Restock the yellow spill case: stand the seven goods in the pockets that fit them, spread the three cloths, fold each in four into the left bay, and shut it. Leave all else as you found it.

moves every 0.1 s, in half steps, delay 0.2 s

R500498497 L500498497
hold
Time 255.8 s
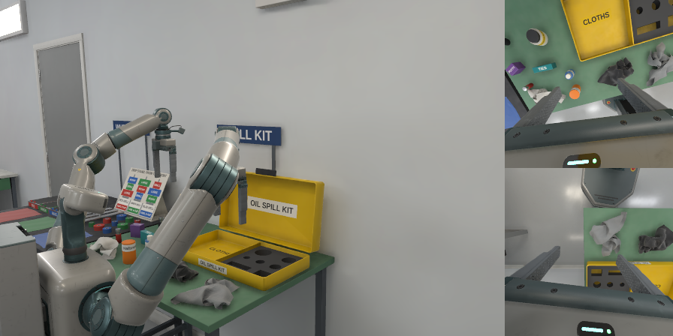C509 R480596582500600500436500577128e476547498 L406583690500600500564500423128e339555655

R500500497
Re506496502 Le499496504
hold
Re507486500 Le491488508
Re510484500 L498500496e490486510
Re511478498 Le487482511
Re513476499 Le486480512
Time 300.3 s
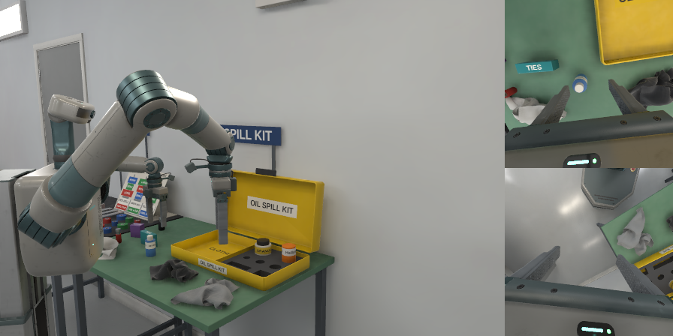C509 R477596540500600500486500599128e446499466 L389637705501600500574500433088e306565711

hold
L488498499
hold
hold
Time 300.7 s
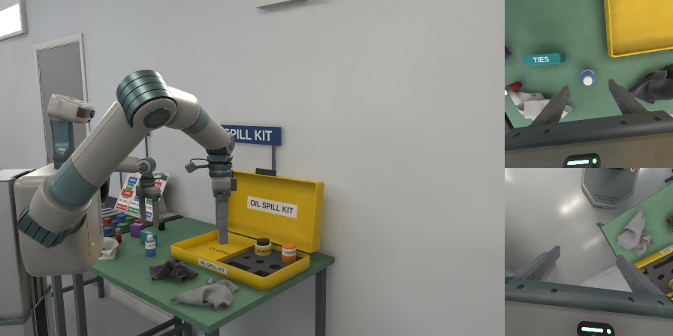C509 R477596540500600500486500599128e446499466 L383637706500600500574500433088e298564706

hold
L498504499
L498514499500500500495
L498532499
L497548498500500500495
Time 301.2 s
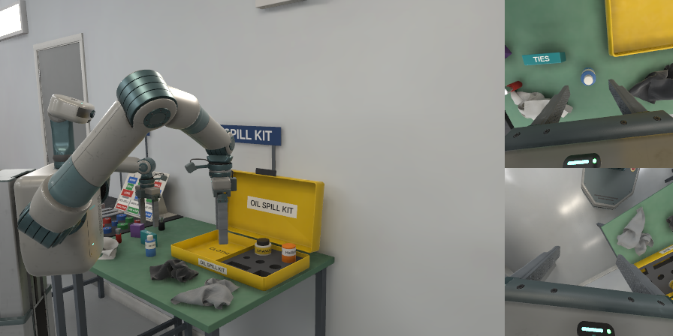C509 R477597540500600500486500599128e446499466 L382638706500600500574500433088e297564706

L497560498
L497566498501500498495e512506507
L500566497e511510508
L498564499e516514509
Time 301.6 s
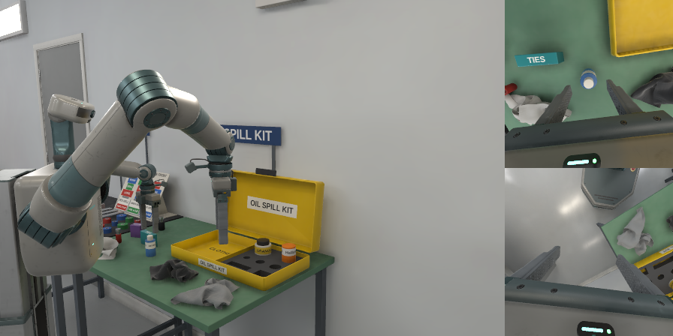C509 R477597540500600500486500599128e446499466 L382646706500600500574500433074e298564706

L498562499
L498558499
L497546498
L498532496
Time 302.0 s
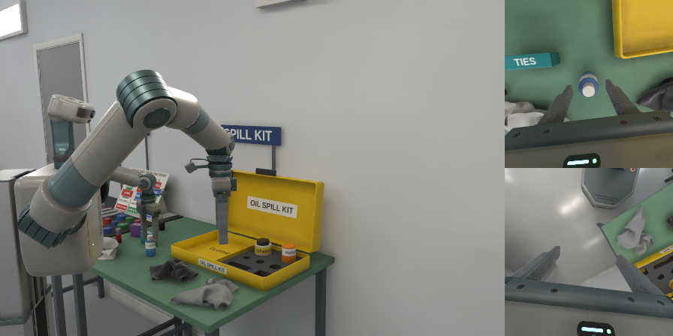C509 R477596540500600500486500599128e446499466 L382657706500600500574500433074e300565708

hold
L500506497
hold
hold
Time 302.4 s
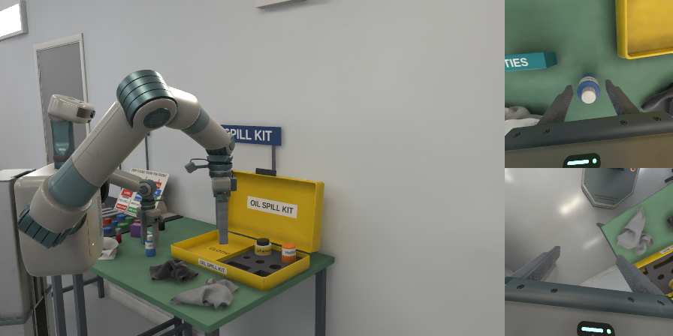C509 R477597540500600500486500599128e446499466 L382663706500600500574500433074e302565709

hold
L498498499500500500495
hold
L497498498500500500495
hold
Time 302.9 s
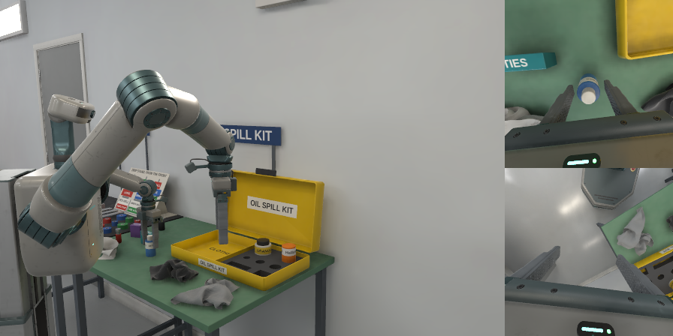C509 R477596540500600500486500599128e446499466 L382663706500600500574500433069e302566709

L497498498500500500495
hold
L500498497500500500495
hold
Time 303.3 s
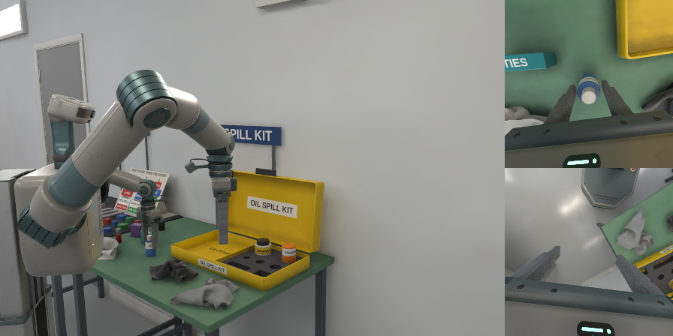C509 R477597540500600500486500599128e446499466 L382663706500600500574500433059e302565709

L500496497500500500495
hold
L498498499500500500495
L498498499
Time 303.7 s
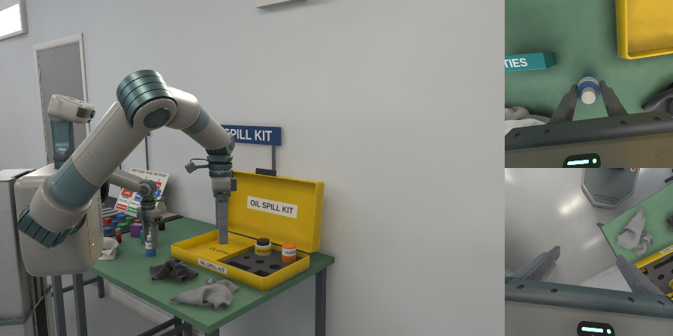C509 R477597540500600500486500599128e446499466 L382663706500600500574500433049e302565709

L498498499500500500495
hold
L498498499502500501495
hold
L500498497500500500504
hold
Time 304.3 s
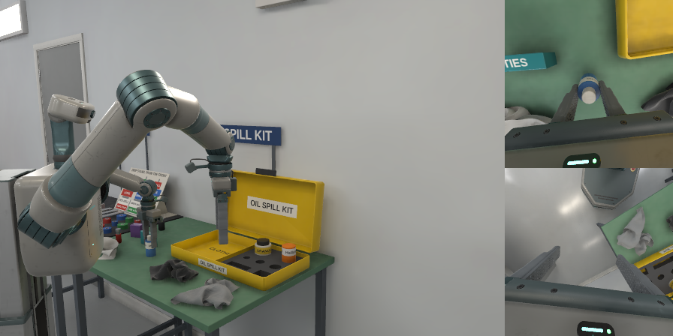C509 R477597540500600500486500599128e446499466 L382663706500600500574500433045e302565709

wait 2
L498490499
L498480499
L498458499
L498438496e483498490
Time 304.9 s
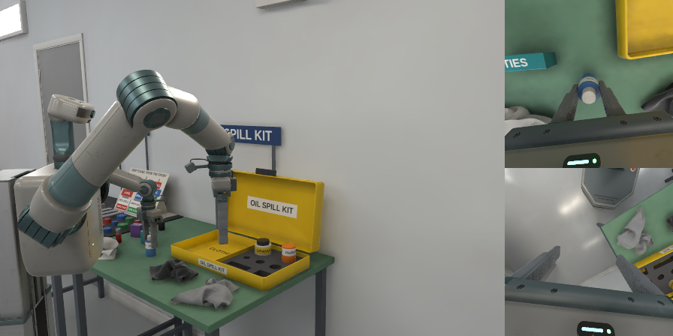C509 R477597540500600500486500599128e446499466 L382663706500600500574500433045e303565709

L498414496e479496487
L501398496e486498489
L510396493e497494498
L528404486e516500512
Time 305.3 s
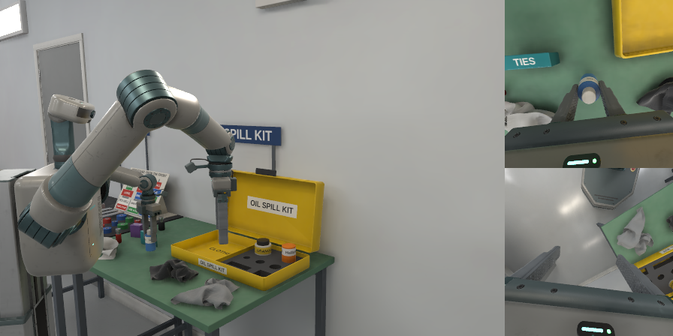C509 R477596540500600500486500599128e446499466 L382654706500600500574500433045e300565707

L549426477
L571446468
L592470459
L604484453
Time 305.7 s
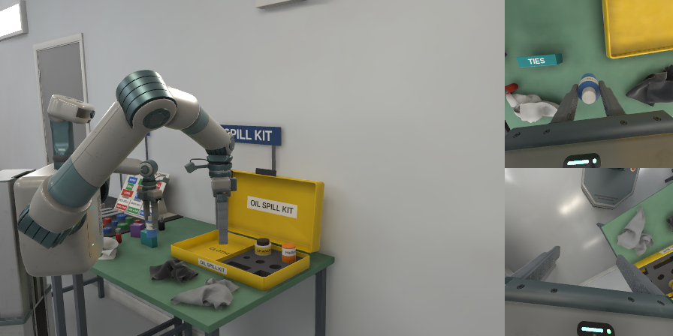C509 R477596540500600500486500599128e446499466 L386639705500600500574500433045e301564708

L614494450
L617496449
L616498447
L616496447501500498500
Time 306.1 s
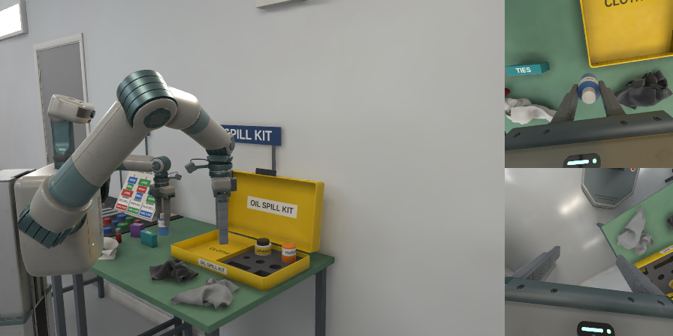C509 R477597540500600500486500599128e446499466 L402635698499600500574500433045e320566717

L616496447
L618496448
L618498448
L618498448e647520499
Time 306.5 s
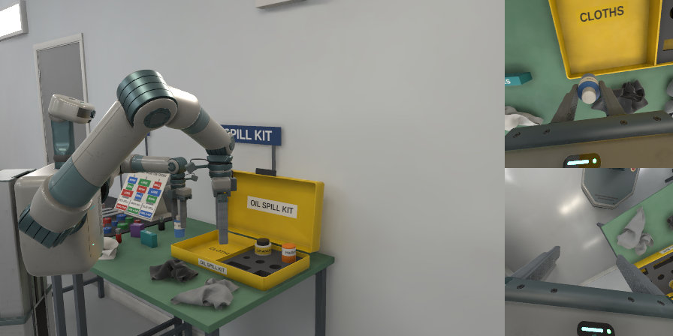C509 R477597540500600500486500599128e446499466 L421635690500600500574500433045e344570723

L616496447e640516492
L616496447e639510483
L615496448
L617496449
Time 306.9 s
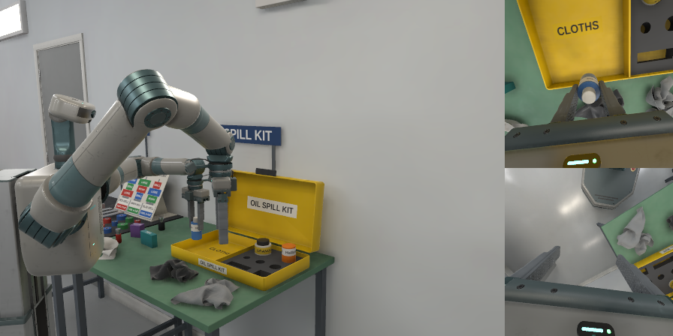C509 R477596540500600500486500599128e446499466 L441635681499600500574500433045e368574723

L618496448
L618496448
L616496447
L615496448
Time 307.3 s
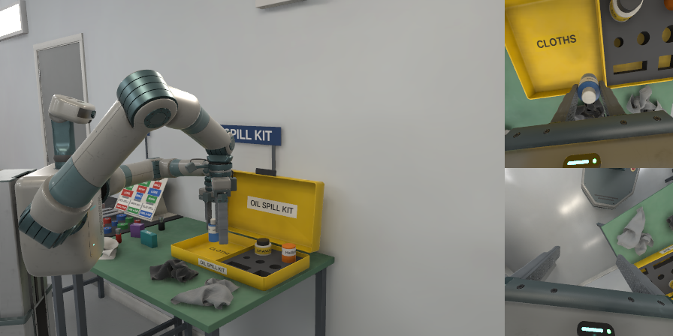C509 R477596540500600500486500599128e446499466 L461635673499600500574500433045e390576719

L615496448
L618496448
L618496448e609498429
L618496448e606496424
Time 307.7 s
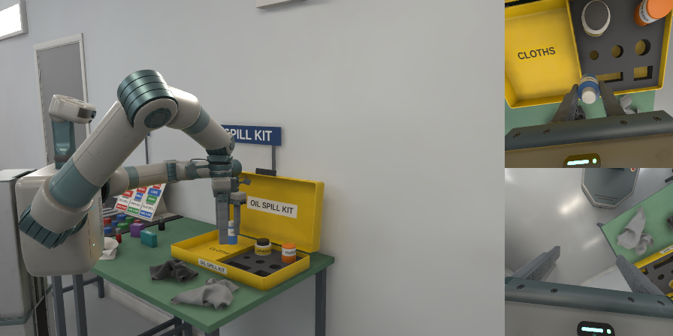C509 R477597540500600500486500599128e446499466 L480635665499600500574501433045e409577710

L617496449e602496419
L615498448e598494414
L607502452
L596506457
